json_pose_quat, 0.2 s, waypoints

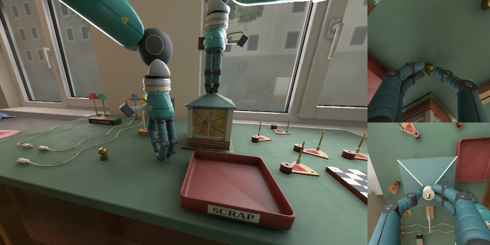R 608 -26 182, 0 0 -100, -99 12 0, 18, tips 0 -20 146, 12 14 147, -12 15 147. L 482 107 26, 0 1 -100, 72 69 1, 21, tips 0 22 145, 12 -16 146, -12 -17 147. Base. Head 7 17. Camera 188 11 196, 95 11 -30, 12 -99 0
{"right": {"position": [0.608, -0.026, 0.182], "rotation": [0.002, -0.662, 0.749, 0.000], "gripper": 0.018, "thumb": [0.000, -0.020, 0.146], "index": [0.012, 0.014, 0.147], "middle": [-0.012, 0.015, 0.147]}, "left": {"position": [0.482, 0.107, 0.026], "rotation": [0.001, 0.392, 0.920, 0.003], "gripper": 0.021, "thumb": [0.000, 0.022, 0.145], "index": [0.012, -0.016, 0.146], "middle": [-0.012, -0.017, 0.147]}, "base": [0.000, 0.000, 0.000], "head": [0.120, 0.300]}

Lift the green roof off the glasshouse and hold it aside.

{"right": {"position": [0.608, -0.025, 0.182], "gripper": 0.013, "thumb": [0.000, -0.014, 0.144], "index": [0.012, 0.012, 0.147], "middle": [-0.012, 0.012, 0.146]}, "left": {"position": [0.482, 0.107, 0.032], "rotation": [0.000, 0.392, 0.920, 0.003], "gripper": 0.028, "thumb": [0.000, 0.023, 0.145], "index": [0.012, -0.021, 0.147], "middle": [-0.012, -0.022, 0.146]}, "head": [0.122, 0.301]}
